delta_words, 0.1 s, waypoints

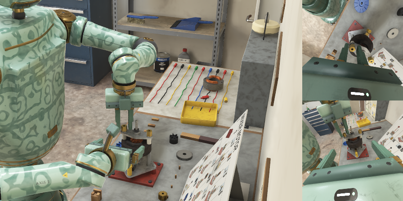R -71 631 931, 26 30 92, 96 0 -28, 110. L -69 654 1083, 0 100 -1, 99 1 13, 25. Base. Camera 823, 1 46 89, 100 -2 0

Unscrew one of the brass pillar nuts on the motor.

R down 1 away 1 tipaway 0 L near 1 cw 30 B500499500
